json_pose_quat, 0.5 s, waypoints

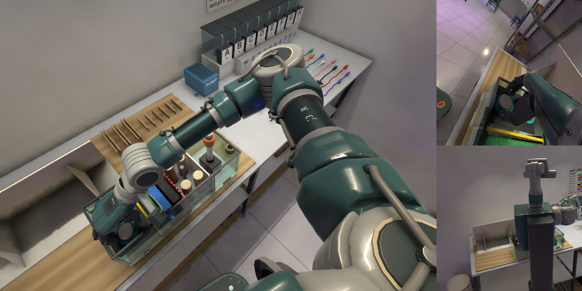R 353 105 148, -1 4 -100, -10 99 4, 44, tips 15 17 125, 24 76 126, 6 77 126, -10 41 63, -22 40 56. Base. Head -28 54. Camera 118 -37 712, 51 -27 -81, -47 -88 0
{"arm": {"position": [0.353, 0.105, 0.148], "rotation": [0.003, 0.049, -0.999, -0.022], "gripper": 0.044, "thumb": [0.015, 0.017, 0.125], "index": [0.024, 0.076, 0.126], "middle": [0.006, 0.077, 0.126], "ring": [-0.010, 0.041, 0.063], "little": [-0.022, 0.040, 0.056]}, "base": [0.000, 0.000, 0.000], "head": [-0.490, 0.949]}

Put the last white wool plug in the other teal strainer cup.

{"arm": {"position": [0.353, 0.105, 0.157], "index": [0.024, 0.076, 0.125], "middle": [0.006, 0.076, 0.126], "ring": [-0.010, 0.041, 0.066], "little": [-0.021, 0.039, 0.059]}}
